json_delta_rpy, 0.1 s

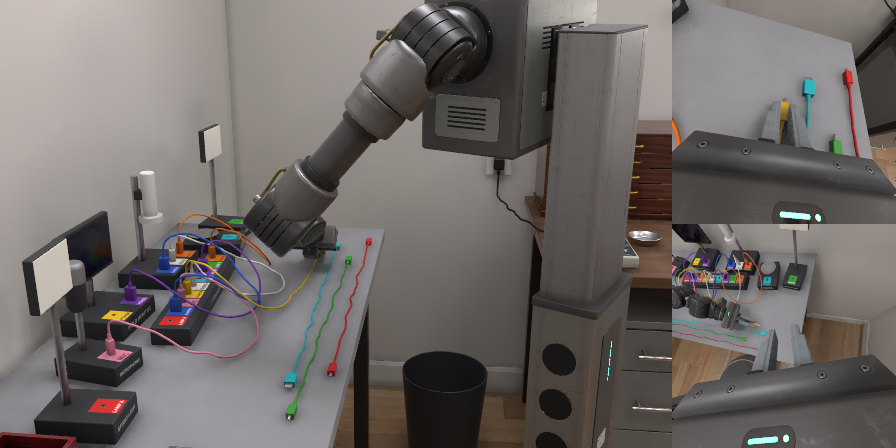R 539 -271 344, 46 54 -71, 77 -64 0, 20. L 523 -26 19, 38 -72 -58, -88 -47 -1, 12. Base. Camera -517 1302 625, 57 -76 -31, -81 -59 -2

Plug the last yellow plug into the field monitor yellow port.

{"left": {"position": {"x": 0.2, "y": 1.8, "z": 18.8}, "rotation": {"roll": -1.0, "pitch": 1.4, "yaw": 1.7}, "grip": 0.00}}
